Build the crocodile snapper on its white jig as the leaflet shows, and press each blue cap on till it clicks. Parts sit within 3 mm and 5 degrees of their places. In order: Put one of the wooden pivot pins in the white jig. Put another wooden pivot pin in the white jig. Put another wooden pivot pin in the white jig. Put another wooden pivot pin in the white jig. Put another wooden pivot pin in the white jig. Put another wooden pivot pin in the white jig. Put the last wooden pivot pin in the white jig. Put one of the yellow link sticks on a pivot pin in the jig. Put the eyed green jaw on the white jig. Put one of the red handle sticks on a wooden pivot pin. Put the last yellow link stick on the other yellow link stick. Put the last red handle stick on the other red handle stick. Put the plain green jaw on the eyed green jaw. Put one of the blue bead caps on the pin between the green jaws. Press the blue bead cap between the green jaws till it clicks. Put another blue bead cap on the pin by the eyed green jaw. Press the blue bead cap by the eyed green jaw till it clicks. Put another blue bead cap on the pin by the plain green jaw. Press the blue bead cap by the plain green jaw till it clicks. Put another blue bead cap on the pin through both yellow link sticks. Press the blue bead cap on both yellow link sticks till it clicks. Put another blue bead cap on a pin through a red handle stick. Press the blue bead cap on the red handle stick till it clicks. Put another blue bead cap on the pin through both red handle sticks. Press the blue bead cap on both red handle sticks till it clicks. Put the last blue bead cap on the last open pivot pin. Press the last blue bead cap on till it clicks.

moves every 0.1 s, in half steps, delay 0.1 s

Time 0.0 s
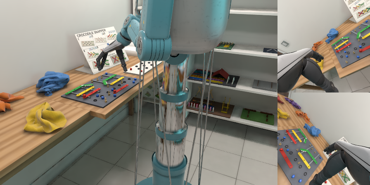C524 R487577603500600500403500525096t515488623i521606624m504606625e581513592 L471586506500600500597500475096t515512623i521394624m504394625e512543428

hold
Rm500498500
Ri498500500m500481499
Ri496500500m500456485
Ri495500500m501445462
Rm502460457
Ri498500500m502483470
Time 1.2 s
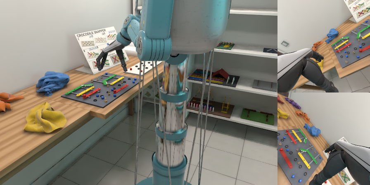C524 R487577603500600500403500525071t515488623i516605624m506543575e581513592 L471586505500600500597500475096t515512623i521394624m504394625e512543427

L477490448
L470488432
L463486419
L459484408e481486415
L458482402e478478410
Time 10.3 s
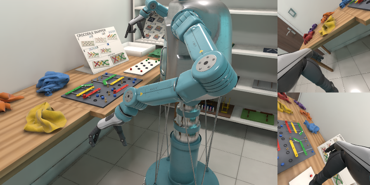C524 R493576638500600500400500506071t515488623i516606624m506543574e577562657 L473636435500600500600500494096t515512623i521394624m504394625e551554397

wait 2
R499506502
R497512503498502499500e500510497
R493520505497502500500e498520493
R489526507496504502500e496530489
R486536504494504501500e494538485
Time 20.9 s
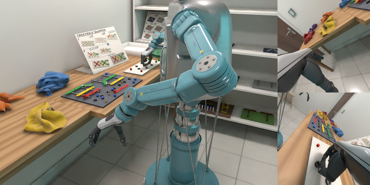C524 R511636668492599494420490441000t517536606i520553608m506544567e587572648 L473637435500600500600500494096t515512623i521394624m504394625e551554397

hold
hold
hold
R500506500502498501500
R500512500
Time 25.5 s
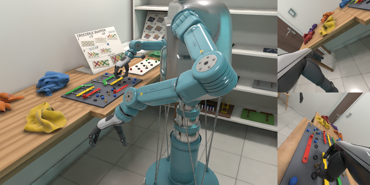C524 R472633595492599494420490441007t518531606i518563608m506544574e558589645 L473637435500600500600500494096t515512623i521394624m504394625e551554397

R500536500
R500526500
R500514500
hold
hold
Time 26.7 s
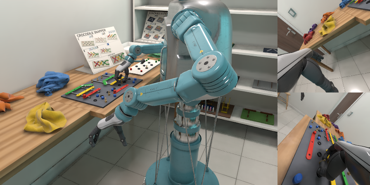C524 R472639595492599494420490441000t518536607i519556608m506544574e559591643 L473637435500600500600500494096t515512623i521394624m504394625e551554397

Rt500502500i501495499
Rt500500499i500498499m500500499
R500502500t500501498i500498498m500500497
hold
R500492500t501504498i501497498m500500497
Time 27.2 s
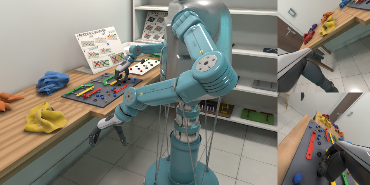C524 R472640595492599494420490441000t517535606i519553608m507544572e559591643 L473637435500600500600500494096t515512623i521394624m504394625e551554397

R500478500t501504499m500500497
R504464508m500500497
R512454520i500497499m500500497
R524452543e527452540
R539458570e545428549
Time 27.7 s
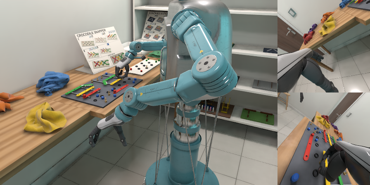C524 R473631598492599494420490441000t518536606i519553608m507544568e561584649 L473637435500600500600500494096t515512623i521394624m504394625e551554397

R549470586e559414548
R553482594e566418533
R554490598e570438513
R555496601e570466493
R553500602
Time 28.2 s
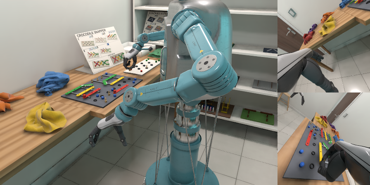C524 R486625621492599493420489441000t518536606i519553608m507544567e579567655 L473637435500600500600500494096t515512623i521394624m504394625e551554397

R555502604
R556504602
R556504602
R556502602
R558502603
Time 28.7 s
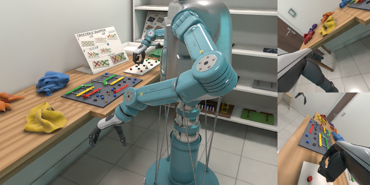C524 R501625648491599493420489441000t518536606i519553608m507544567e590567649 L473637435500600500600500494096t515512623i521394624m504394625e551554397

R559506602e507496498
R558508601e496496505
R554512598e487498510
R551518593e479500514
R545528581e472502516
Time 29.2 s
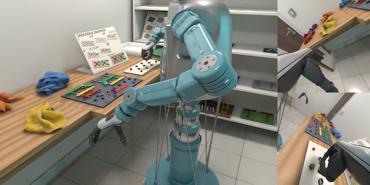C524 R515626674491599493420489441000t518536606i519553608m507544567e588567650 L473637435500600500600500494096t515512623i521394624m504394625e551554397

R535534565e469506513
R524536543e471508510
R514536521e479510506
R507528508
hold
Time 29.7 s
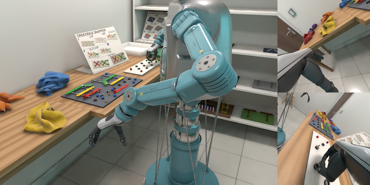C524 R522634686491599493420489441000t518536606i519553608m507544567e582568652 L473637435500600500600500494096t515512623i521394624m504394625e551554397

R500504500
hold
hold
R500504500
R500508500500498500500
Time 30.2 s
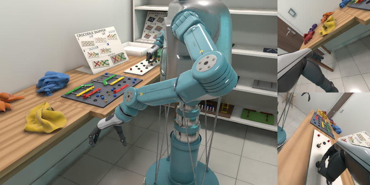C524 R522636686492599494420490441000t518536606i519553608m507544567e582569652 L473637435500600500600500494096t515512623i521394624m504394625e551554397

R500510500
R500512500
R501512498
R500510500
hold
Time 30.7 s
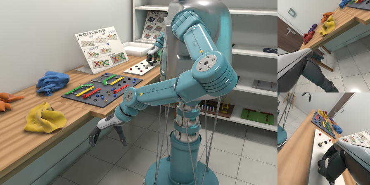C524 R522639686492599493421490440000t518536606i519553608m507544567e581570652 L473637435500600500600500494096t515512623i521394624m504394625e551554397

R500502500
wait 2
Rt500501499i500499499
Rt500500501i500499500
Rt500499500i500501500
Rt500498500i500502500
Rt500497500i500503500
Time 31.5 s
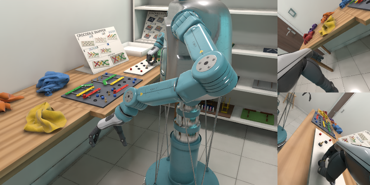C524 R522639686492599494421490440000t518535606i519554608m507544567e580570652 L473637435500600500600500494096t515512623i521394624m504394625e551554397

Rt500497500i499503500
Rt500492502i499509500m500500502
Rt500492502m500499504
Rt500493501m500498504
Rt500501499m500500504
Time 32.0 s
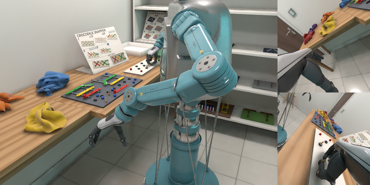C524 R522639686492599494421490440011t518526608i518563608m507543570e580570652 L473637435500600500600500494096t515512623i521394624m504394625e551554397

R500492500t500504499m500501503
R500478500
R492464494
R475454480500502500500t500501500
R453454462t500501500
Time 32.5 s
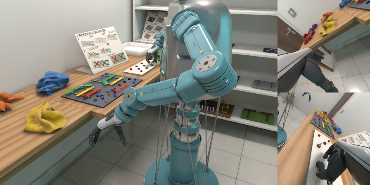C524 R521634685492599494421490440009t518529607i518564608m507544574e583568652 L473637435500600500600500494096t515512623i521394624m504394625e551554397

R433462446500502500500m500500501e509486502
R421474436500502500500
R413484430499504502500
R411492428499504502500
R409496429499504502500
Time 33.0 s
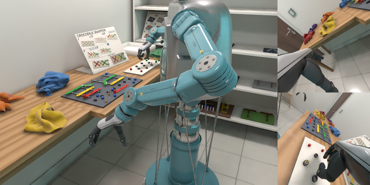C524 R502626670492600494419490442008t518530607i518564608m507544574e582566654 L473637435500600500600500494096t515512623i521394624m504394625e551554397

R410500427499504502500e457490522
R410500427499504502500
R410500427502506501500
R409500429502506501500
R412500431499504502500
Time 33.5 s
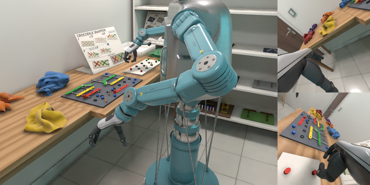C524 R478626650492600495417491446008t518530607i518564608m507544574e567562660 L473637435500600500600500494096t515512623i521394624m504394625e551554397

R418500436499504502500e424498511
R420500440500504503500e435538491
R414500435500504503500e433568474
R410502430499504502500
R412506431500504500500
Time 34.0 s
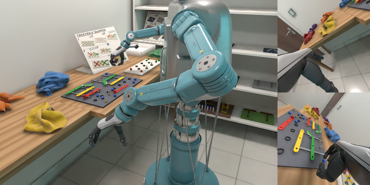C524 R456626633492599494415490449008t518530607i518564608m507544574e548572657 L473637435500600500600500494096t515512623i521394624m504394625e551554397

R421510436502504501500
R433516446
R447520457
R464524471
R478522482
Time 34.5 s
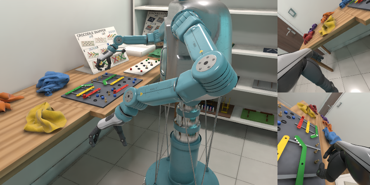C524 R439630619491600495414490450008t518530607i518564608m507544574e532583647 L473637435500600500600500494096t515512623i521394624m504394625e551554397

R491512492500502500500
hold
hold
hold
R502518501500500503500
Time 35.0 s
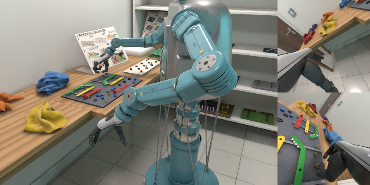C524 R437632617492600495413490451008t518530607i518564608m507544574e531584646 L473637435500600500600500494096t515512623i521394624m504394625e551554397

R502534501
R502536501
R500526500
R500516500
hold
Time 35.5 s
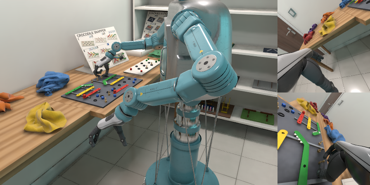C524 R437639617490599495414489451008t518530607i518564608m507544574e531586644 L473637435500600500600500494096t515512623i521394624m504394625e551554397

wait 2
Rt500505500i500495500
hold
Ri500495500
Ri501495500
Ri501495500
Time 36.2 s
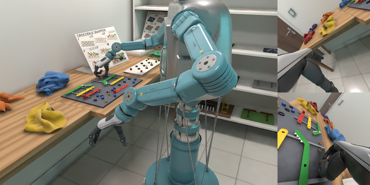C524 R437639617490599495414489451001t518535607i518559608m507544574e531586644 L473637435500600500600500494096t515512623i521394624m504394625e551554397

Rt500501500i501495500
Rt500502500i500495500
Rt500499499i500499499
Rt500501498i500498498m500500498
Rm500500497
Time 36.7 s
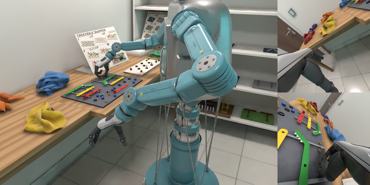C524 R437639617490599495414489451000t517535607i519554608m507544574e531586644 L473637435500600500600500494096t515512623i521394624m504394625e551554397

R500492500t501503499i501497499m500500497
R500480500m500500497
R504464508m500500497
R512452520t500503499m500500497
R526450544498502499500m500500497
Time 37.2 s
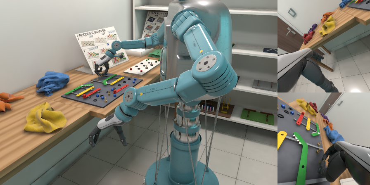C524 R437634619490599495414489451000t518536606i520553608m507544569e533583647 L473637435500600500600500494096t515512623i521394624m504394625e551554397

R539458570
R550470587500504500500
R557482595500504500500
R560490597500504500500
R563496597500504500500
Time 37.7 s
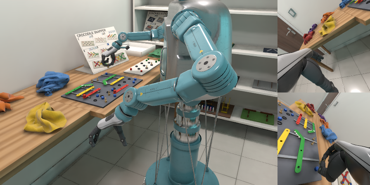C524 R449626639490599495412489454000t517536606i520553608m507544567e546571658 L473637435500600500600500494096t515512623i521394624m504394625e551554397

R567500595500506500500
R571502593500506497500
R574500590500506497500
R576500587501506498500
R581502581501506498500
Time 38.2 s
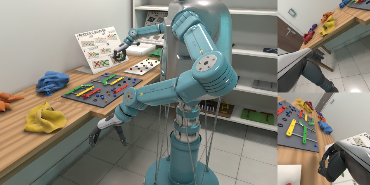C524 R467625663490599495410489458000t517536606i520553608m507544567e561562661 L473637435500600500600500494096t515512623i521394624m504394625e551554397

R585502579501506498500
R589502577500506497500
R593504573500506497500
R595506567
R596506565500504500500
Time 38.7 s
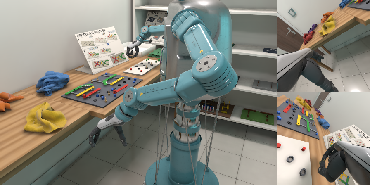C524 R490625683490599496408489463000t517536606i520553608m507544567e574566657 L473637435500600500600500494096t515512623i521394624m504394625e551554397

R595512561498506499500
R591520556500506497500
R580528547e508502496
R567534538500502497500
R545536526
